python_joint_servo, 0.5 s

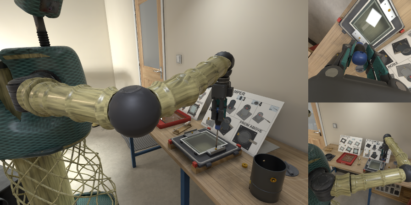R joints 92 41 95 89 -88 -96 -94, 829 -199 244, 0 0 -100, 61 79 0, 31. Torso joints 659. Base. Camera 518 -896 568, 3 94 -33, 100 -6 -6
arm.servo_j([1.608, 0.712, 1.650, 1.562, -1.543, -1.675, -1.637])
arm.gripper.move(0.031)
torso.move(0.659)
base.move(0.000, 0.000, 0.000)

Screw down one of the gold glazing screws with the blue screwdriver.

arm.servo_j([1.604, 0.712, 1.641, 1.562, -1.544, -1.664, -1.877])
arm.gripper.move(0.022)
torso.move(0.656)
